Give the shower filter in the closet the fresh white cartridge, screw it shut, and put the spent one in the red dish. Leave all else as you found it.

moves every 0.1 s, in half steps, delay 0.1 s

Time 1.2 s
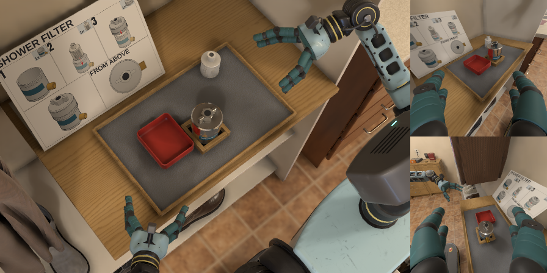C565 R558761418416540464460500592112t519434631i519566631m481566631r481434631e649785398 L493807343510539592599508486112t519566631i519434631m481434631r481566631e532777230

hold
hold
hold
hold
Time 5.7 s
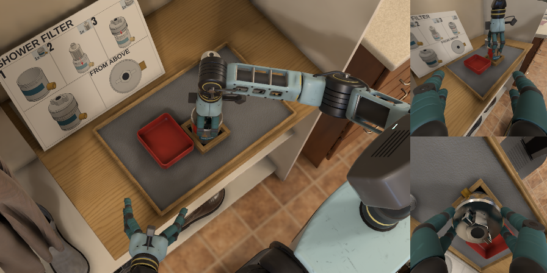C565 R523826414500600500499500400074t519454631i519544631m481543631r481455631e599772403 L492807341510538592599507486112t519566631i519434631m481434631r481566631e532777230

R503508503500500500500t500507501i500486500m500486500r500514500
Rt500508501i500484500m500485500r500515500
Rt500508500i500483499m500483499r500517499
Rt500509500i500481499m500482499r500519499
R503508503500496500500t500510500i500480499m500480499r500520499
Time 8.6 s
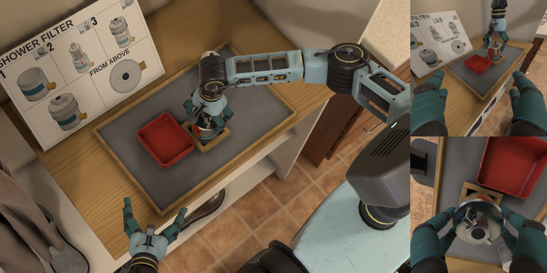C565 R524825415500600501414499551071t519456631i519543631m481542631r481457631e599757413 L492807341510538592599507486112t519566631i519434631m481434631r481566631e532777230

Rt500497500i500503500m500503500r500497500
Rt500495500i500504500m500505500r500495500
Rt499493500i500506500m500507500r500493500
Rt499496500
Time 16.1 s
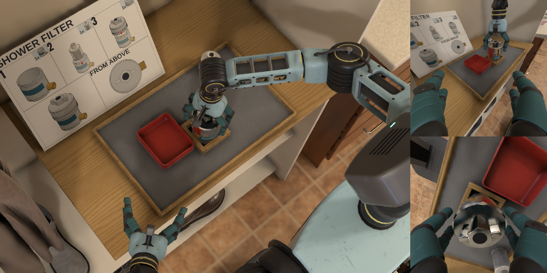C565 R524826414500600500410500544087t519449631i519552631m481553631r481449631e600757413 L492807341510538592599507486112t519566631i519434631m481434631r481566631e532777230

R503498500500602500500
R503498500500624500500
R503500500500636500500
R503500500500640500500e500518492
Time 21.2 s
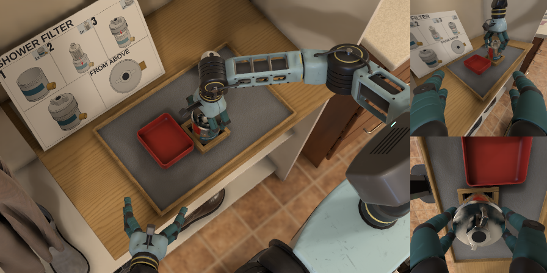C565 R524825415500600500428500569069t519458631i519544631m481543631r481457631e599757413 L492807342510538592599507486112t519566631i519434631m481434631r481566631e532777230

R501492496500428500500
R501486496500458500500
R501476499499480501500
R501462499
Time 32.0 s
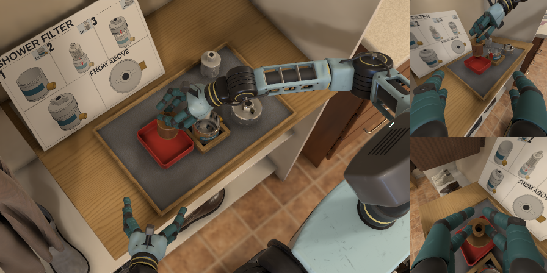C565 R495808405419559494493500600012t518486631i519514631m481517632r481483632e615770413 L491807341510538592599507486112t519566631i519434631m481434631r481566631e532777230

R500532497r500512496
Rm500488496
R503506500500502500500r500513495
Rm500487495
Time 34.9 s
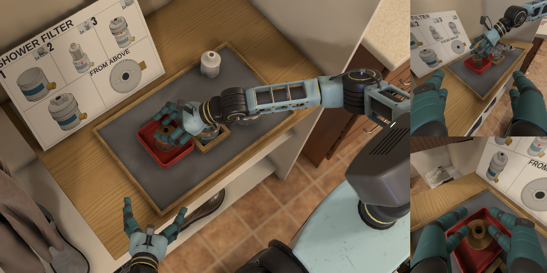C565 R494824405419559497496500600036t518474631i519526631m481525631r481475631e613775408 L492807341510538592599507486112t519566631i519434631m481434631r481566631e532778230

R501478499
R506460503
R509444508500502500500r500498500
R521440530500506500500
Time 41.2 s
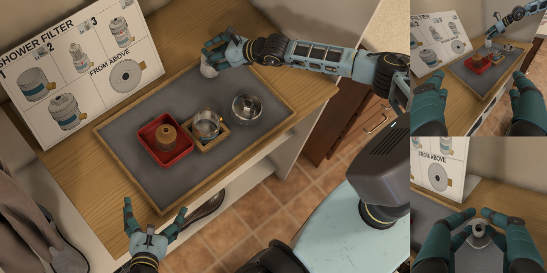C565 R526825468426558533541500591001t518490629i519508628m481517631r481483632e632769416 L492807342510538592599507486112t519566631i519434631m481434631r481566631e532778230

R501440499i500506503
R503418494500498500500m500494499r500505499
R501406482500494500500m500493498r500506498
R500412463500490500500m500492498r500507498
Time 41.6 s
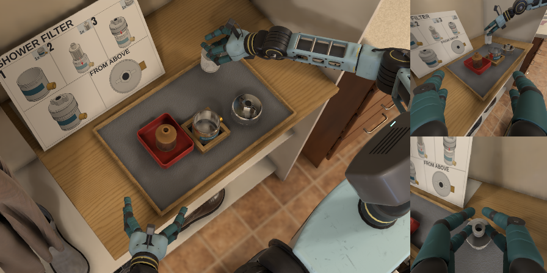C565 R526815467426558533541500591010t518487631i519513631m481517632r481483632e634767417 L492807342510538592599507486112t519566631i519434631m481434631r481566631e532778230

R497424435500486500500m500492498
R494440404499484501500m500491498r500508497
R492458377499482501500r500509497e533492498
R492474363500480500500m500491497
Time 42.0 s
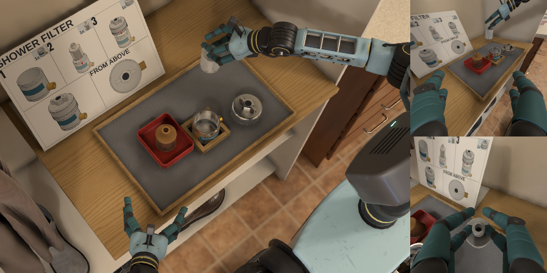C565 R525804456423558528534500594011t518487631i519514631m481517632r481483632e639763419 L492807342510538592599507486112t519566631i519434631m481434631r481566631e532778230

R492488354500478500500m500490497r500510497
R491496353499478501500t500499500r500511496
R492500363499480501500m500489496
R494502376499480501500r500512496
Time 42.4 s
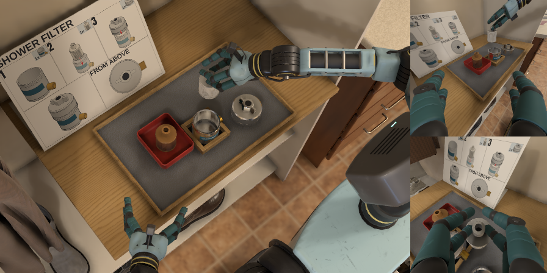C565 R523802431420558518522499598012t518486631i519514631m481517632r481483632e643765417 L492807341510538592599507486112t519566631i519434631m481434631r481566631e532777230

R494504395500480500500m500488496
R495510417500482500500m500488495r500513495
R498514445500486500500m500487495
R500516469r500514495
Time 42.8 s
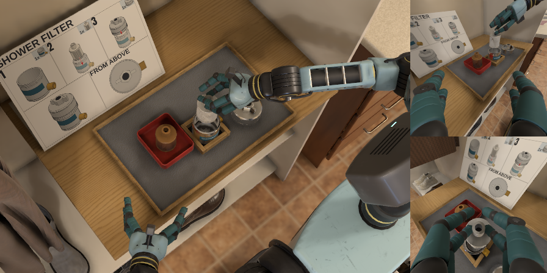C565 R522803417419558511513499599012t518486631i519514631m481517632r481483632e643767416 L492807341510538592599507486112t519566631i519434631m481434631r481566631e532777230

R501512484m500486495
Rm500486494r500515494
hold
Rm500485494r500516494
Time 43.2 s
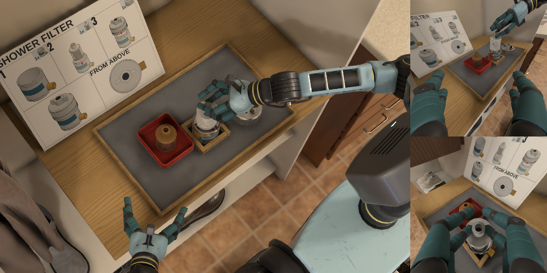C565 R522805414419558509511499599012t518486631i519514631m481516632r481483632e643768415 L492807342510538592599507486112t519566631i519434631m481434631r481566631e532777230

Rm500485494
Rr500516493
R503502500m500484493r500517493
R503508503
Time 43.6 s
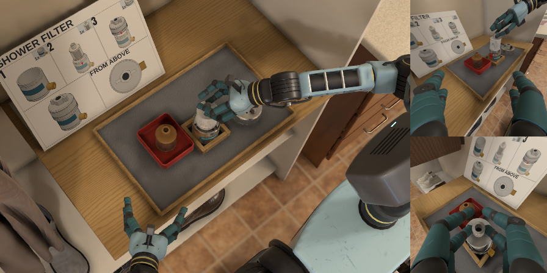C565 R522805414419558509511499599012t518486631i519514631m481517632r481484632e643768415 L492807341510538592599507486112t519566631i519434631m481434631r481566631e532777230

R503524503m500483493r500518493
R503540503
R501554501500498500500m500482493
R503562500m500482492r500519492
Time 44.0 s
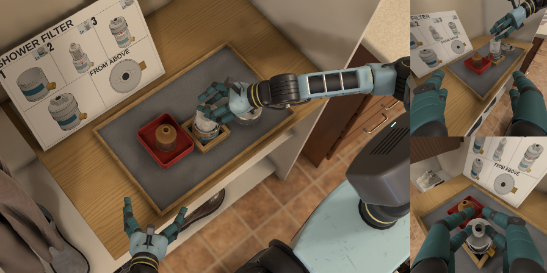C565 R522811415419558509510499599012t518486631i519514631m481516632r481484632e643770414 L492807341510538592599507486112t519566631i519434631m481434631r481566631e532777230

R503562500m500481492
R504558499r500520492
R503544497
R503532497m500480492
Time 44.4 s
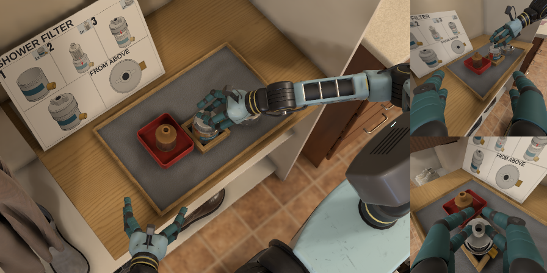C565 R522820415419558508510500600012t518486631i519514631m481516632r481484632e642773412 L492807341510538592599507486112t519566631i519434631m481434631r481566631e532777230

R501518499m500480491r500521491
Rm500479491
Rr500522491
hold
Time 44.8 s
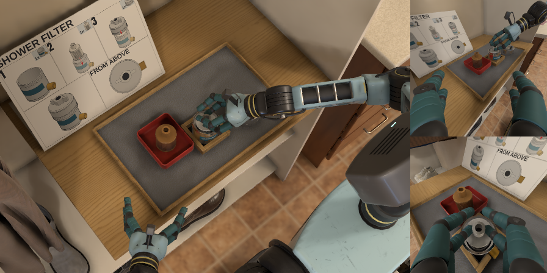C565 R522823415419558508510499600012t518486631i519514631m481516632r481484632e641774411 L492807341510538592599507486112t519566631i519434631m481434631r481566631e532777230

Rm500478491r500522490
Rm500478490r500523490
Rt500494500i500507500m500484492r500516491
Rt500485500i500515500m500493494r500507494
Rm500496494r500504494
Rm500498495r500502495
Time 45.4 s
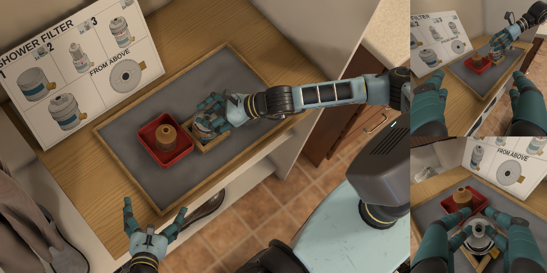C565 R522823415419558508510499600029t518477631i519522632m481517630r481483630e641775411 L492807341510538592599507486112t519566631i519434631m481434631r481566631e532777230

Rm500500497r500500497
Rm500502499r500498499
R503496500t500496500i500505500m500507501r500493501
R503484500t500484501i500517500m500523503r500477503
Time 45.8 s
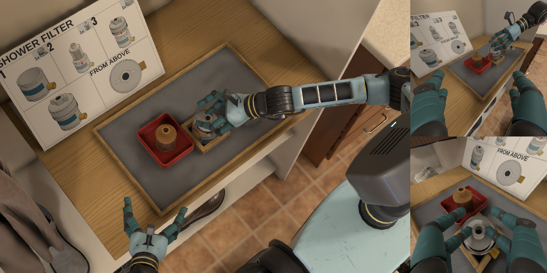C565 R522823415419558508510499600042t518471631i519529631m481519627r481481627e641775411 L492807341510538592599507486112t519566631i519434631m481434631r481566631e532777230

R504472499t500474501i500526500m500535504r500465504
R511460503499502496500t500478500m500531503r500469503
R523456508497504492500i500515499
R543460520497508480500
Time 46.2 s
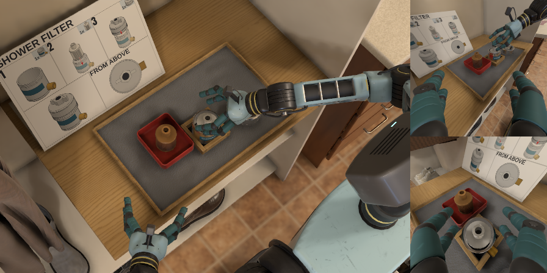C565 R523819415419559509510500599088t518447632i519551632m481550632r481450632e642773412 L492807341510538592599507486112t519566631i519434631m481434631r481566631e532777230

R562472531496512467500
R581486541493518453500
R592498546490522442500
R595508549485526435500
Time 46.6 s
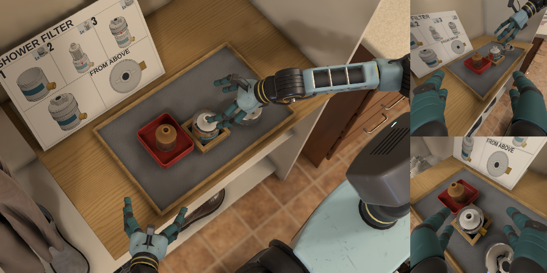C565 R533815420433573513518500598094t518445631i519555631m481555632r481445632e646767415 L492807341510538592599507486112t519566631i519434631m481434631r481566631e532777230

R591516545483526432500
R578524541480526432500
R564532532478526434500
R544536524477526438500
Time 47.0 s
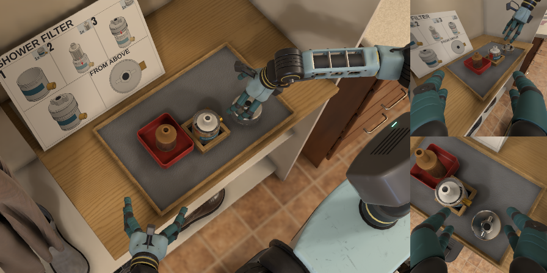C565 R549819429470595511534500594094t518445631i519555631m481555632r481445632e642761419 L492807341510538592599507486112t519566631i519434631m481434631r481566631e532777230

R528536514477522444500
R514530506481518456500
R507520501487512470500
R503510500493508482500
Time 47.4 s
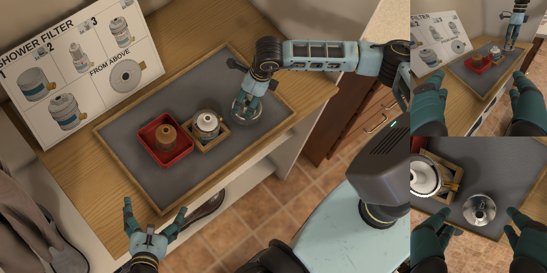C565 R553824430496600501544500590094t518445631i519555631m481555632r481445632e631762419 L492807342510539592599507486112t519566631i519434631m481434631r481566631e532777230

R503504500497504492500
hold
hold
hold
hold
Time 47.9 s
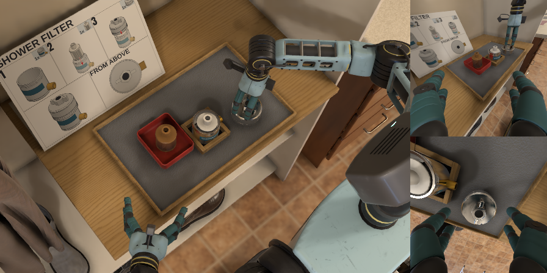C565 R553825431500600500546500589094t518445631i519555631m481555632r481445632e629762419 L492807341510538592599507486112t519566631i519434631m481434631r481566631e532777230

hold
R503514497
R503532497t500504500i500496500m500497500r500503500
R503560497t500509501i500486501m500487501r500513501
R501576499t500503500i500496500m500497500r500503500
R501572499t500512501i500481501m500482501r500518501
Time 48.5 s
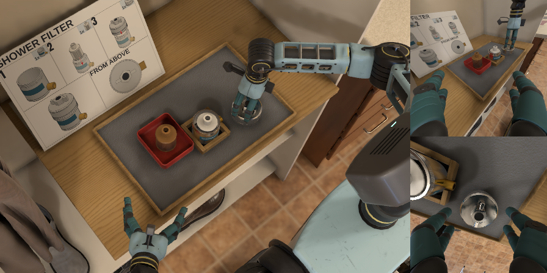C565 R553831430501600500546500589083t518450632i519549631m481549632r481451632e627765418 L492807341510538592599507486112t519566631i519434631m481434631r481566631e532777230

R503556500t500502499i500497499m500499499r500501499
R501532499t500510500i500498500m500492499r500508499
R503518497t500504499i500490499m500493499r500508499
Rt500519499i500467496m500470496r500530496
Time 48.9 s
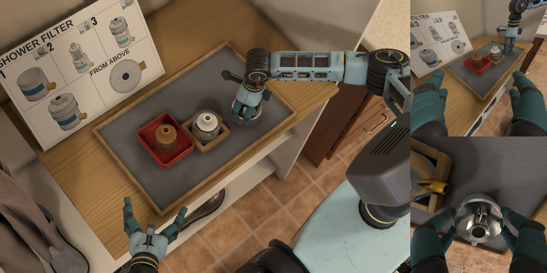C565 R553840430500600500546500589075t519455631i519546631m481545631r481456632e626767417 L492807341510538592599507486112t519566631i519434631m481434631r481566631e532777230

Rt500531495i500448485m500450487r500547487
Rt500534493i500445481m500447483r500551483
Rr500551483
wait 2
R501488499
R501470499500496500500
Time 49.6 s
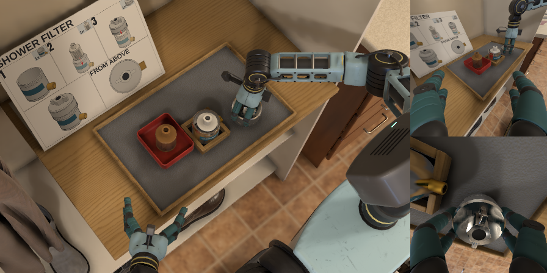C565 R553840430500600500546500589070t519457631i519544631m481543631r481458631e626767417 L492807341510538592599507486112t519566631i519434631m481434631r481566631e532777230

R501432501500488500500
R501402499500476500500
R493386493500456500500
R480386486500440500500
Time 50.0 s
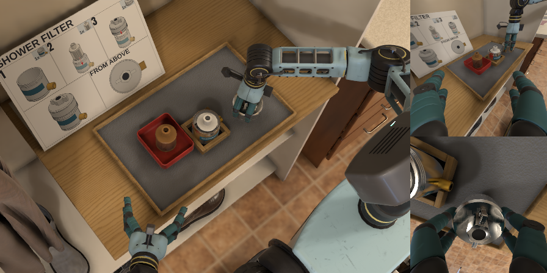C565 R553829430500600501538499592070t519457631i519544631m481543631r481457631e628762419 L492807342510538592599507486112t519566631i519434631m481434631r481566631e532777230

R455402472500428500500
R429424458499422499500
R404452444499420499500
R388474434499420499500
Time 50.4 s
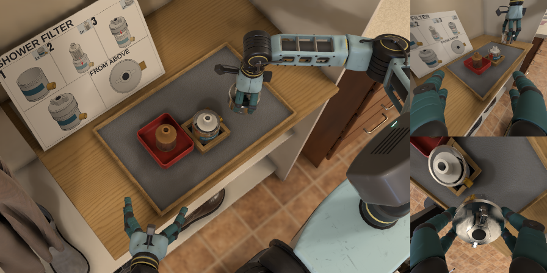C565 R547815427500600501505499600070t519457631i519544631m481543631r481457631e623758421 L492807342510538592599507486112t519566631i519434631m481434631r481566631e532777230

R391494434500422500500
R405510443501426501500
R433530459500440503500
R462542476500456503500
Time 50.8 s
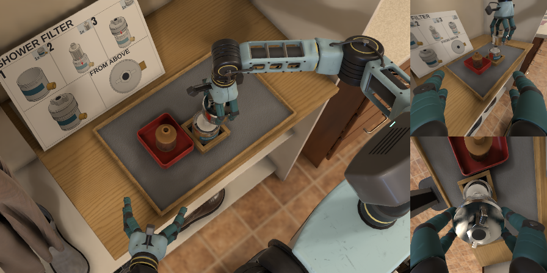C565 R529813417501600500461501592070t519457631i519544631m481543631r481457631e605756416 L491807341510538592599507486112t519566631i519434631m481434631r481566631e532777230

R486544489500474503500
R496536496
R501522499
hold
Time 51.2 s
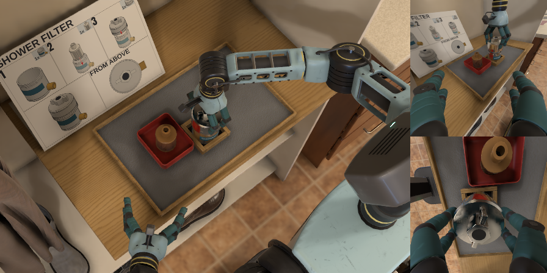C565 R524820414501600500443501582070t519457631i519544631m481543631r481457631e600758413 L492807341510538592599507486112t519566631i519434631m481434631r481566631e532777230

hold
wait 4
R504498501
hold
hold
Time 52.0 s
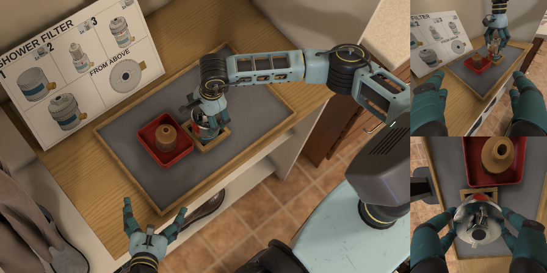C565 R524821414500600500443500582070t519457631i519544631m481543631r481457631e600758413 L492807341510538592599507486112t519566631i519434631m481434631r481566631e532777230

hold
R504500501500494500500
R503502503500486500500
R503504503500476500500
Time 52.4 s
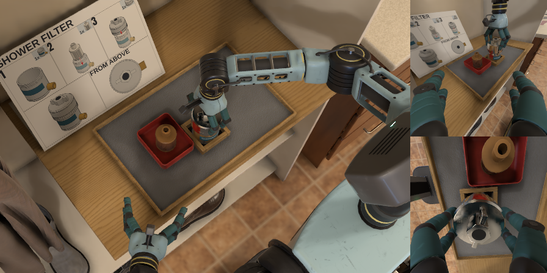C565 R524822414500600500441500581070t519457631i519544631m481543631r481457631e600758413 L492807341510538592599507486112t519566631i519434631m481434631r481566631e532777230

R501506501500466500500i501446481m501449483r501551483
R503506500501454501500i501446481m501449483r501551483
R503506500501444501500i501446481m501449483r501551483
R503506500500440500500i501447481m501449483r501551483
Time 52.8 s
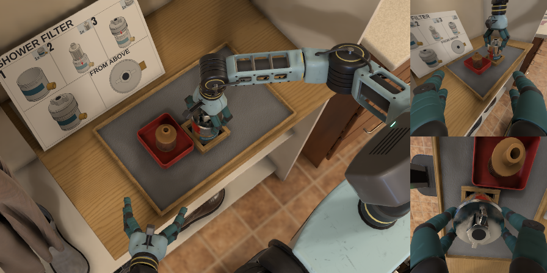C565 R524823414500600500423500564070t519457631i519544631m481543631r481457631e600758413 L492807341510538592599507486112t519566631i519434631m481434631r481566631e532777230

R501508501500444500500i501446481m501448483r501551483
R501508499500462500500i501446481m501449483r501551483
R501508499500480500500i501447481m501449483r501551483
R504506499i501447481m501449483r501551483
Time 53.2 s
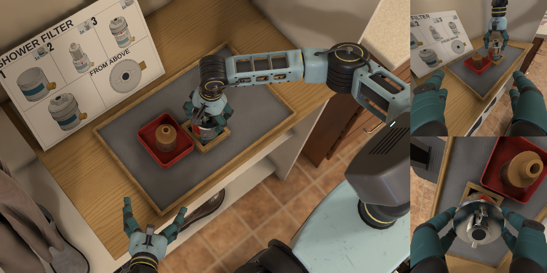C565 R524824415500600500410500543070t519457631i519544631m481543631r481457631e600757413 L492807341510538592599507486112t519566631i519434631m481434631r481566631e532777230

Ri501447481m502449483r502551483
Ri502446481m502448483r502551483
Ri502446481m502448483r502551483
Ri502447481m502448483r502551483
Ri502447481m502449483r502551483
R501502499500516500500i502447481m502449483r502551483
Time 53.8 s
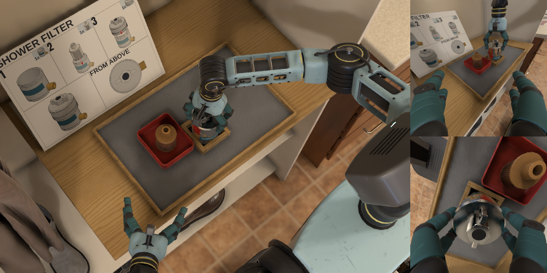C565 R524824415500600500410500543070t519457631i519544631m481543631r481457631e600757413 L492807341510538592599507486112t519566631i519434631m481434631r481566631e532777230

R503502497500546500500i502447481m502448483r502551483
R503502497500584500500i502447481m502449483r502551483
R503502497499618501500i502447481m502449483r502551483
R503502497499640501500i502447481m502448483r502551483
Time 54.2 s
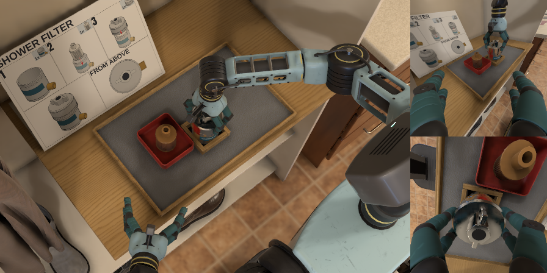C565 R524824415500600500432500573070t519457631i519544631m481543631r481457631e600758412 L492807341510538592599507486112t519566631i519434631m481434631r481566631e532777230

R503502497499652501500i502447481m502448483r502551483
R503502497500656500500i502447481m502448483r502551483e500524489
R501502496500656500500i502447481m502448483r502551483
R501502496500658500500i502447481m502449483r502551483
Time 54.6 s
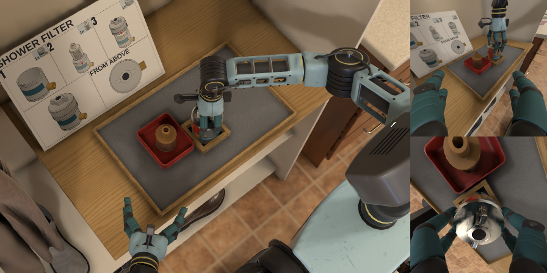C565 R524825414500600500512499599070t519457631i519544631m481543631r481458631e600761411 L492807341510538592599507486112t519566631i519434631m481434631r481566631e532777230

R500502497499658501500i502447481m502448483r502551483
R500502497499658501500i502447481m502448483r502551483
R500502497500658500500i502447481m502448483r502551483
R500502497500658500500i502447481m502448483r502551483
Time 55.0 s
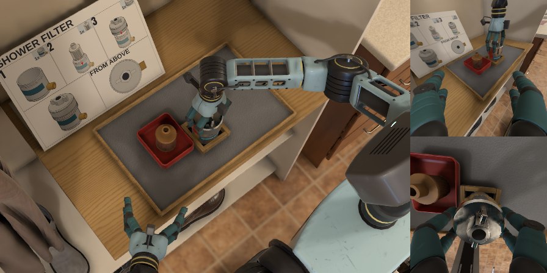C565 R524825414500600500578500562070t519457631i519544631m481543631r481458631e600763410 L492807341510538592599507486112t519566631i519434631m481434631r481566631e532777230

R501502499500658500500i502447481m502448483r502551483
R500502500499656501500i502447481m502448483r502551483e498526482
R500502500500656500500i502447481m502448483r502551483
R500502500500658500500i502447481m502448483r502551483
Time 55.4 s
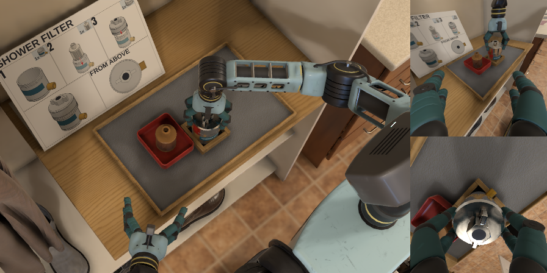C565 R523825414500600500595500468070t519457631i519544631m481543631r481458631e600768407 L492807341510538592599507486112t519566631i519434631m481434631r481566631e532777230

R500502500500658500500i502447481m502448483r502551483
R501502501500650500500i502447481m502448483r502551483
R501502501500634500500i502447481m502448483r502551483
R501502501500612500500i502447481m502448483r502551483
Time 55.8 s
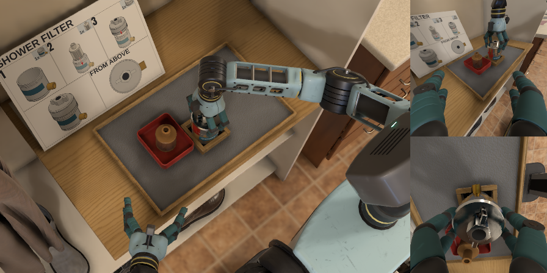C565 R523825414500600500538500408070t519457631i519544631m481543631r481458631e599771404 L492807341510538592599507486112t519566631i519434631m481434631r481566631e532777230

R501502501500586500500i502447481m503448483r503551483
R501502501500558500500t499517499i501471496m502472496r501528496
R503502500500532500500t499500500i500499500m500501500r500499500
Rt500498500i500502500m500502500r500498500
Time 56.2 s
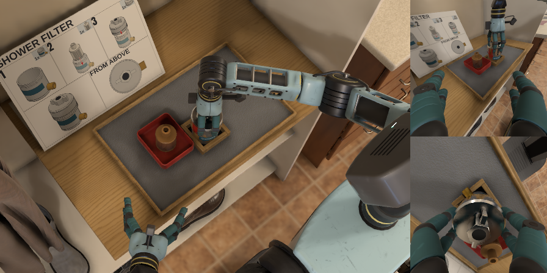C565 R523825414500600500501500400071t519457631i519544631m481543631r481457631e599772403 L492807341510538592599507486112t519566631i519434631m481434631r481566631e532777230

Rt500496500i500504500m500504500r500496500
Rt500493500i500506500m500506500r500494500
Rt500493500i500507500m500507500r500493500
Rt500496500i500504500m500504500r500496500
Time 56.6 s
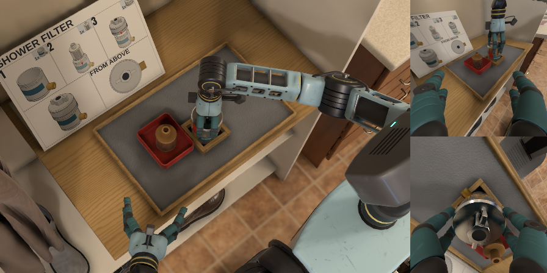C565 R523825414500600500498500400084t519450631i519550631m481549631r481451631e599772403 L492807341510538592599507486112t519566631i519434631m481434631r481566631e532777230

R503498500i500501500m500501500
R503498500500482500500t500501500i500499500
R503498500500450500500e499498501
R503498500500416500500
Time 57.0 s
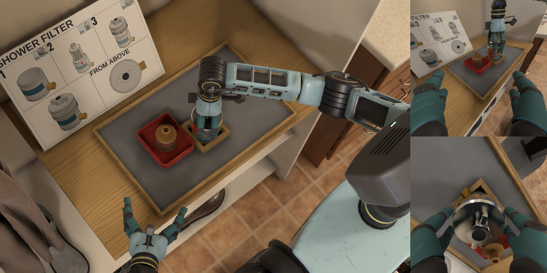C565 R523825414500600500503500400086t519449631i519551631m481551631r481450631e599772403 L492807341510538592599507486112t519566631i519434631m481434631r481566631e532777230

R503500500501386501500
R503500500501368501500
R503500500501360501500
R504498499500358500500
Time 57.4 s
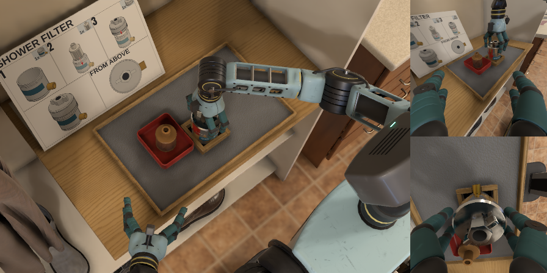C565 R523825414500600500570500428086t519449631i519551631m481551631r481450631e600770406 L492807341510538592599507486112t519566631i519434631m481434631r481566631e532777230

R504498499500356500500
R504498499500356500500
R503498500500356500500
R503498500500356500500e500486508
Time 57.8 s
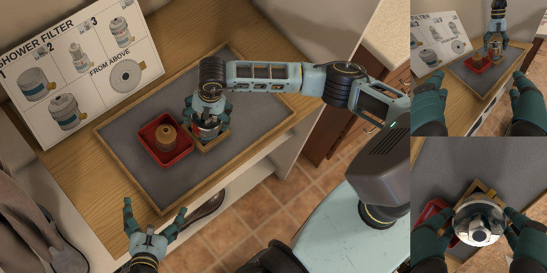C565 R523825414500600500600500503086t519449631i519551631m481551631r481450631e600766408 L492807341510538592599507486112t519566631i519434631m481434631r481566631e532777230

R503498500500356500500
R503500500500356500500
R504500499500356500500
R504498499500356500500
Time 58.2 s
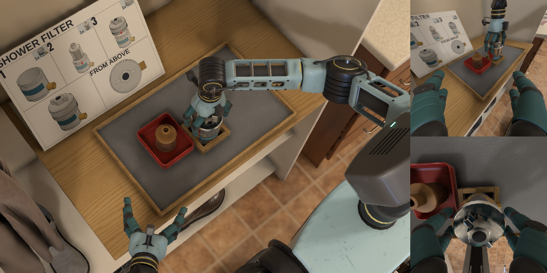C565 R523825414501600501566499575086t519449631i519551631m481551631r481450631e600763410 L492807341510538592599507486112t519566631i519434631m481434631r481566631e532777230

R503498500499356501500
R503498500499356501500
R503500500500356500500
R503498500500356500500
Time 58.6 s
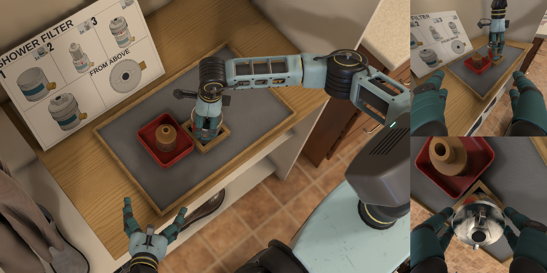C565 R523825414500600500500500600086t519449631i519551631m481551631r481450631e600761411 L492807341510538592599507486112t519566631i519434631m481434631r481566631e532777230

R504498499500356500500
R503498500500364500500e499492501
R504500499500378500500
R503500500500408500500t499513500i500488500m500489500r500511500
